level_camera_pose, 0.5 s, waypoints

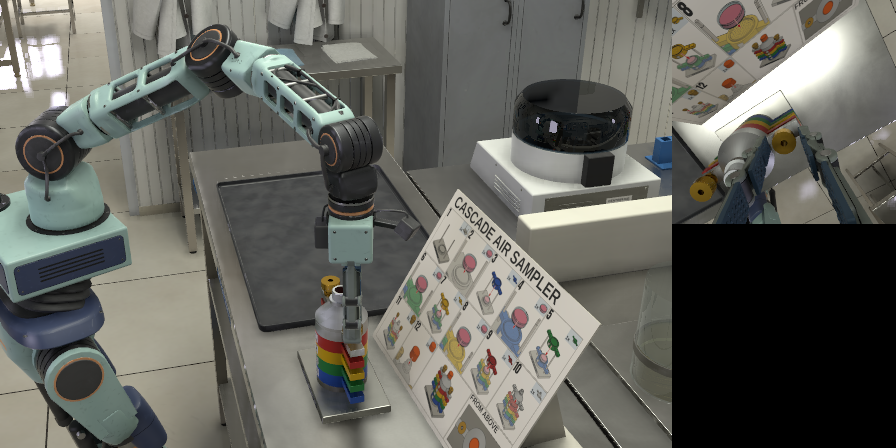R 14 740 1098, 1 100 1, -4 1 -100, 42. Base. Camera 910, -1 47 88, 100 1 0
R504685524501600501496501400042 B500500500

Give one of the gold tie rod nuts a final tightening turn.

R503676526500600501514501401042
